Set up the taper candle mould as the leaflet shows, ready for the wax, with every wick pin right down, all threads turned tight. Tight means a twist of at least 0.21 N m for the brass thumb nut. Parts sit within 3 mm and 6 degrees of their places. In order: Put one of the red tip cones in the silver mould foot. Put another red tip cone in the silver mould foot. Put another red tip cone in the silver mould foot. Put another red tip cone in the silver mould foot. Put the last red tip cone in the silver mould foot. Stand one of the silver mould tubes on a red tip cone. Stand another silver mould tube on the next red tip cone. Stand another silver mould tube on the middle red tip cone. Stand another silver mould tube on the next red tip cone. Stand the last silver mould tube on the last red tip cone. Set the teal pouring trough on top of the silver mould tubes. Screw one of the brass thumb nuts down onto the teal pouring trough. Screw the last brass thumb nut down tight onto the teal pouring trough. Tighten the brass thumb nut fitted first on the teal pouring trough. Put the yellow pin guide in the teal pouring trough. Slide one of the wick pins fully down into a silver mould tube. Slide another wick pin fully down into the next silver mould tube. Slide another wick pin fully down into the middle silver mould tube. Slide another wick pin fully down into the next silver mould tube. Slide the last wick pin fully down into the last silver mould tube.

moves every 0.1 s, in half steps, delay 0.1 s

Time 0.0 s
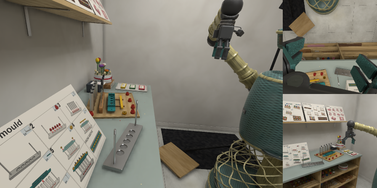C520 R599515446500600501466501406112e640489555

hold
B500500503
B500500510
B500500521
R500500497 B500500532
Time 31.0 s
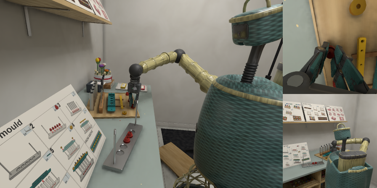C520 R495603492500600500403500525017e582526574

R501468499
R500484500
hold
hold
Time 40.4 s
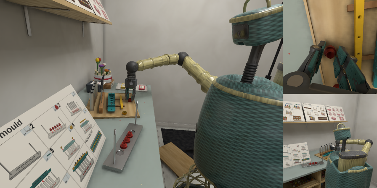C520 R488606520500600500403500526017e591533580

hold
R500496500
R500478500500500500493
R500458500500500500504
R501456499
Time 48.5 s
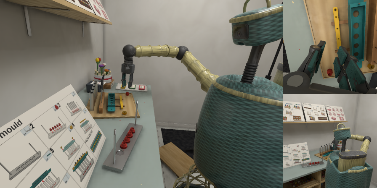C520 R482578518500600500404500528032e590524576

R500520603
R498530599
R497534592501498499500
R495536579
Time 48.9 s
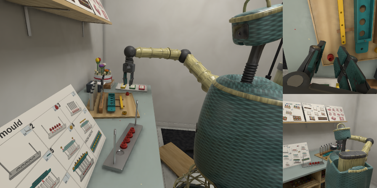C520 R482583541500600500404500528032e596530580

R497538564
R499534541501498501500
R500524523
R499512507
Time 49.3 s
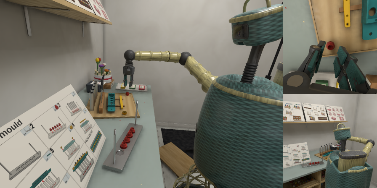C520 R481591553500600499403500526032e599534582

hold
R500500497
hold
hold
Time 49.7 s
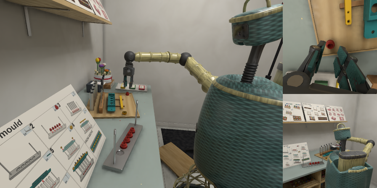C520 R481592553500600500403500526032e598534582

hold
R499522496
R499546496
R497554497
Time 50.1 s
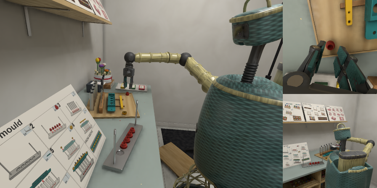C520 R481597553500600500403500526032e598535583

R499546499
R500534497
R501524499
R500512500
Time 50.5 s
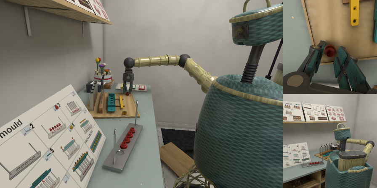C520 R481605553500600500403500526032e597538583

R500504500
hold
R500500497500500500480
hold
hold
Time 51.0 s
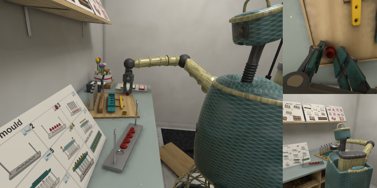C520 R481606553500600500403500526029e597538583

hold
R500494500
R500476500e503500500
R501458499500500500493
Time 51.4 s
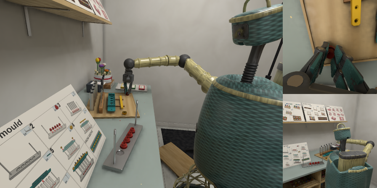C520 R481605553500600500403500526017e597538583

R501456499500500500504
R499466499
R499484499
hold
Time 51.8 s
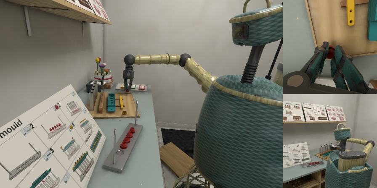C520 R481597553500600500403500526017e598536583

hold
hold
hold
R501474484
R502450463500498500500
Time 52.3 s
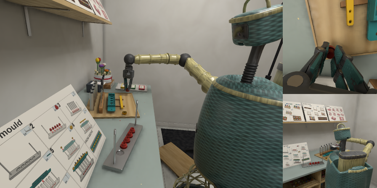C520 R481596552500600499403500526017e598535582

R502442435
R503450411501496499500
R502462398501496499500
R501470395500496500500
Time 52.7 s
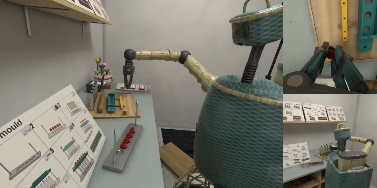C520 R481585535500600501403500524017e594528579

R504482392499496501500e467480482
R503488391497494500500
R503494391
R503498391499498499500
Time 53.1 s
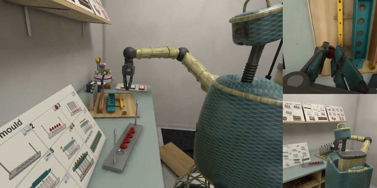C520 R482582512500600500402500520017e586523574

R503498391500498500500
R501496390499496501500
R503496388
R504498390
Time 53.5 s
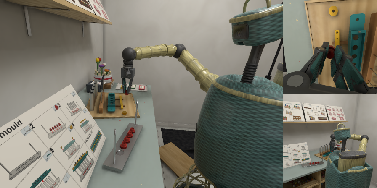C520 R483582488499600501402499519017e575516566

R503498391e444480457
R503500391497498500500
R501500392
R503498391500498500500
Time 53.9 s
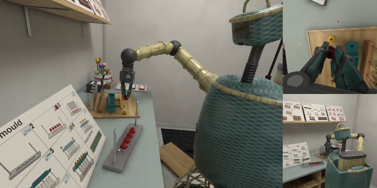C520 R484582465500600500402499518017e563511555

R503500391500498500500
R503500391
R503500391497498500500
R503500391497496500500
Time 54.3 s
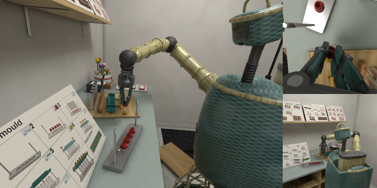C520 R485582441500600501401500516017e550505540

R501502392
R500502391499496501500
R503502391499496501500
R503504391499496501500
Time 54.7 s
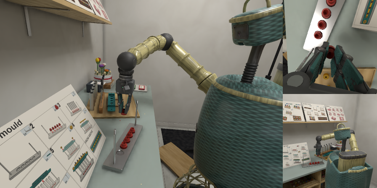C520 R485582418500600501401500514017e539501523

R501510392499494501500
R503518394499494499500
R503526397499494499500
R503534402499496501500
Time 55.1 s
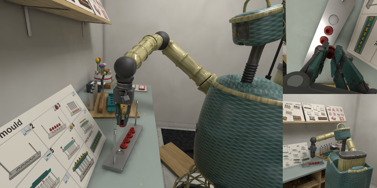C520 R486586395500600501400500510017e529501504

R502540418499496501500
R501542439
R498540465499498501500
R500532483
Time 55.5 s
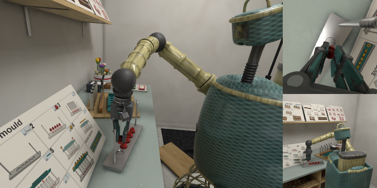C520 R486595381500600501400500507017e522504491

R500518494
hold
hold
hold
R501520499
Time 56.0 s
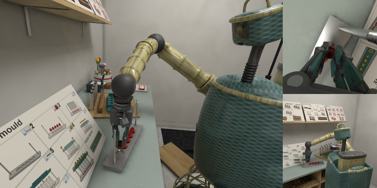C520 R486597380499600500400499507017e522505490

R501538499
R501538499
R500524500
R500518500
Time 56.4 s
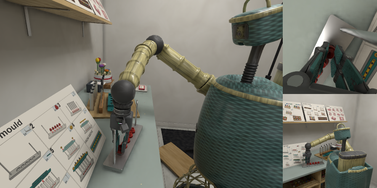C520 R487604380499600500400499507017e520508489

R500516500
hold
R500504500
hold
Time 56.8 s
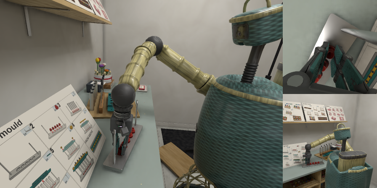C520 R486606380499600500400499507017e519509489

hold
R500502500499500499510
hold
hold
hold
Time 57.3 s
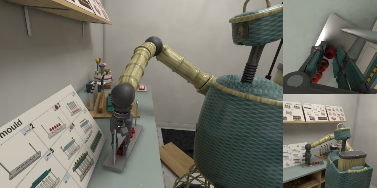C520 R486606380500600500400500507027e519509490

hold
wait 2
R500470503
R496440510500500500519
R483424529501502501500
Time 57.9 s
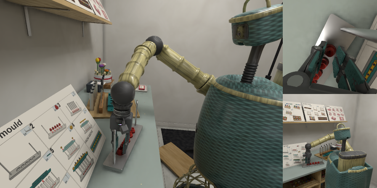C520 R486600381500600500400500507027e521507491

R471428550501504501500
R458438568500506500500
R453448577500506500500
R447454580501504499500
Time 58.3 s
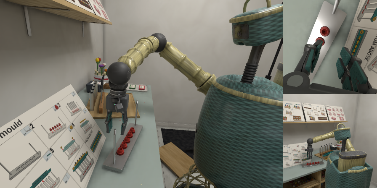C520 R478586394499600500401499511046e527504502

R444460577501504499500
R440464579500504500500
R439466580501504501500
R437468579501504501500
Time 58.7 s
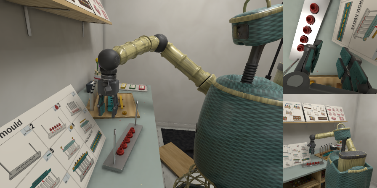C520 R465578411500600500401500514046e530505512

R436468574501504501500
R435470576501504499500
R435470576501504499500
R435470576501504501500
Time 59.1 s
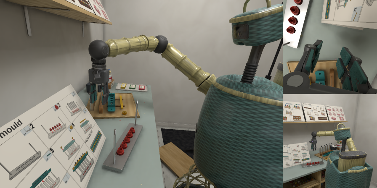C520 R451571428500600499401501517046e532507518

R436470577501504501500
R437470579501504501500
R440472581501504501500
R446476584501504501500
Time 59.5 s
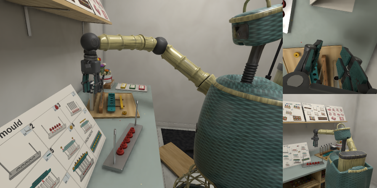C520 R437564445500600500402500519046e532509521

R450482588501504501500
R463498592501506501500
R479514591501506501500
R493526579501504501500
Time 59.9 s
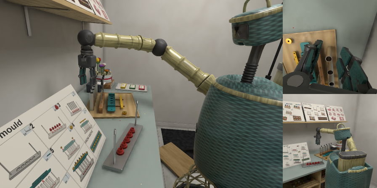C520 R429563465500600500403500523046e533513526

R502536561500504500500
R505536535
R504530518
R502516507
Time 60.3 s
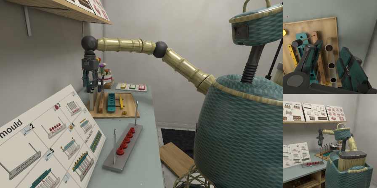C520 R429571474500600499403500525046e535516532

hold
hold
hold
R503528497
R503556497
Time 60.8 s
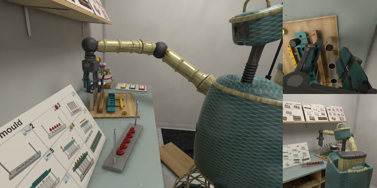C520 R430573474500600500403500525046e535517533

R501568499
R501560499
R501546499
R500532500
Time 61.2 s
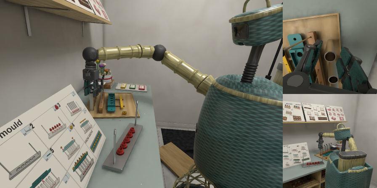C520 R430586474500600500403500525046e534522535

R500518500
hold
hold
R501498499500500500470
hold
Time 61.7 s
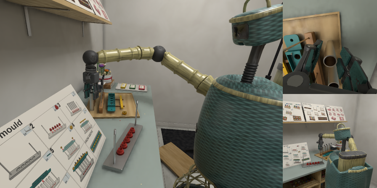C520 R430588474500600500403500525046e534523535

hold
R500500500
hold
hold
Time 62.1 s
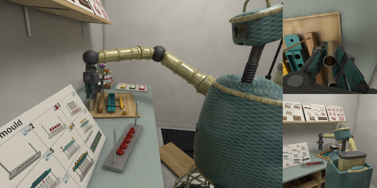C520 R430588474500600500403500525023e534523536

R500490500
R500472500501500499490
R501462499
R500466497
R499478499
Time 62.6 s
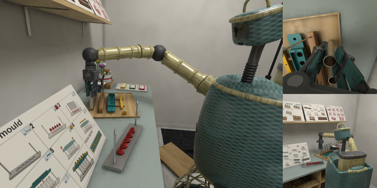C520 R430583474500600500403500525023e534521534

R500490500
hold
hold
hold
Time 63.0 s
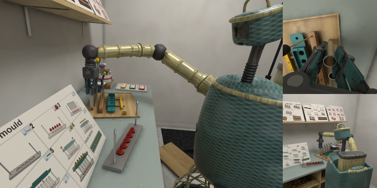C520 R430581474500600500403500525023e534520534

R500470489
R501440473
R508430443500500503500
R517442419
